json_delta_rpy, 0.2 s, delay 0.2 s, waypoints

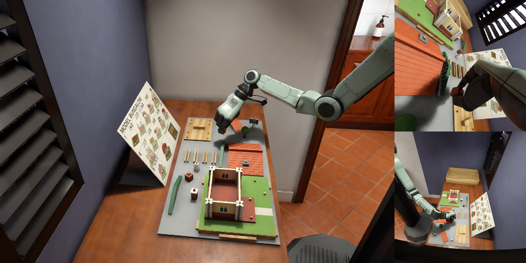R 658 -123 93, 34 -8 -94, 35 94 4, 9, tips 20 36 148, 21 73 150, 8 54 76, -13 51 68. Base. Camera 419 915 809, 27 -78 -57, -95 -32 -1

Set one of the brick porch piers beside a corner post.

{"arm": {"position": {"x": -42.9, "y": 86.2, "z": 23.7}, "rotation": {"roll": 0.1, "pitch": 0.2, "yaw": 6.4}, "grip": 0.00, "thumb": {"thumb_x": 1.0, "thumb_y": 14.3, "thumb_z": -4.4}, "index": {"index_x": 2.1, "index_y": -13.8, "index_z": -4.9}, "middle": {"middle_x": 0.0, "middle_y": 0.0, "middle_z": -0.1}, "ring": {"ring_x": 0.0, "ring_y": -0.2, "ring_z": 0.0}}, "base": {"forward": 0.6, "left": 0.0, "turn_left": 0.0}}
